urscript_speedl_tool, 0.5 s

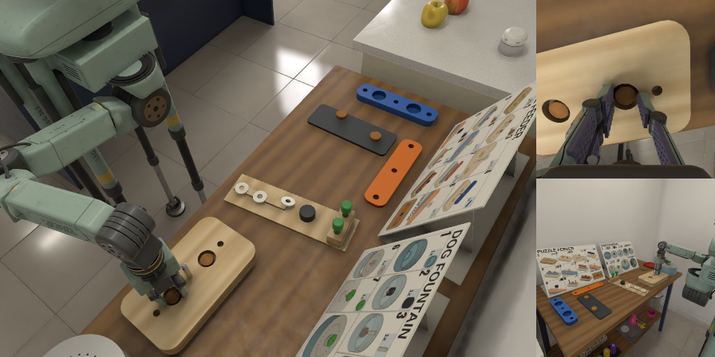R -260 783 317, 0 100 0, -78 0 -62, 32. Base. Camera 1689, -6 80 60, 100 8 0

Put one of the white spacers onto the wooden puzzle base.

speedl(in_tool([-0.016, -0.055, -0.151, -0.01, -0.01, -0.06]), a=5)
rq_move(187)
set_base([0.000, 0.000, 0.000])
